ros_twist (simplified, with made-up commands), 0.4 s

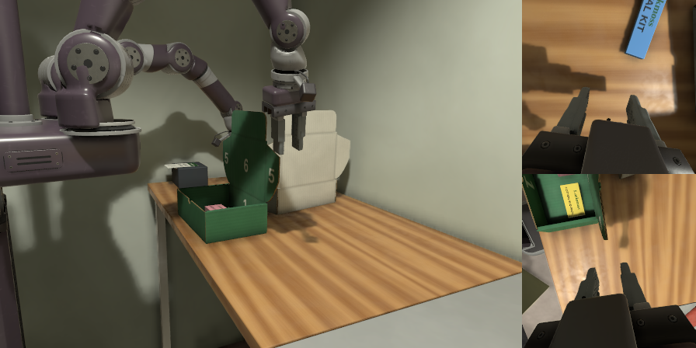R 398 -278 229, 17 21 -96, 98 -13 15, 35. L 638 257 65, 24 -10 -97, -35 -94 0, 58. Base. Camera -76 -870 323, 56 81 -20, 83 -56 1

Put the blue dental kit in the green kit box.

right_twist: {linear: {x: 0.006, y: 0.000, z: -0.002}, angular: {x: 0.00, y: 0.00, z: 0.00}}
right_gripper: {position: 0.035}
left_twist: {linear: {x: 0.005, y: 0.000, z: -0.004}, angular: {x: 0.00, y: 0.00, z: 0.00}}
left_gripper: {position: 0.058}
cmd_vel: {linear: {x: 0.179, y: 0.005}, angular: {z: -0.306}}
